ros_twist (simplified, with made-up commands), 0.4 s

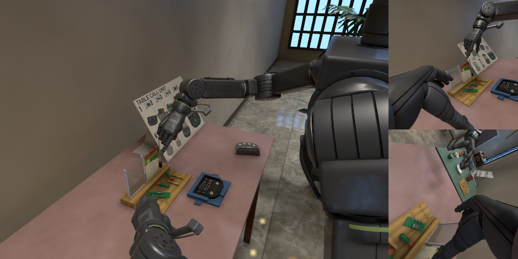R 529 -42 205, 34 5 -94, -16 99 0, 60, tips 13 -11 103, 13 88 104, 5 37 65, -8 34 57, -18 32 52. L 379 196 181, 9 -61 -78, -86 35 -36, 81, tips 13 10 103, 18 -89 104, 3 -89 105, -11 -90 102, -24 -88 86. Base. Camera 121 520 630, 43 -77 -47, -88 -48 0

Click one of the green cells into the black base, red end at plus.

right_twist: {linear: {x: 0.050, y: -0.006, z: -0.133}, angular: {x: 0.02, y: 0.00, z: -0.02}}
right_gripper: {position: 0.040}
right_thumb: {thumb_x: 0.001, thumb_y: 0.037, thumb_z: 0.002}
right_index: {index_x: -0.002, index_y: -0.036, index_z: 0.004}
right_middle: {middle_x: 0.000, middle_y: 0.000, middle_z: 0.000}
right_ring: {ring_x: 0.000, ring_y: 0.000, ring_z: -0.003}
right_little: {little_x: 0.000, little_y: 0.002, little_z: -0.004}
left_twist: {linear: {x: 0.000, y: 0.000, z: 0.000}, angular: {x: 0.00, y: 0.00, z: 0.00}}
left_gripper: {position: 0.081}
left_thumb: {thumb_x: 0.000, thumb_y: 0.000, thumb_z: 0.000}
left_index: {index_x: 0.000, index_y: 0.000, index_z: 0.000}
left_middle: {middle_x: 0.000, middle_y: 0.000, middle_z: 0.000}
left_ring: {ring_x: 0.000, ring_y: 0.000, ring_z: 0.000}
left_little: {little_x: 0.000, little_y: 0.000, little_z: 0.000}
cmd_vel: {linear: {x: 0.000, y: 0.000}, angular: {z: 0.000}}
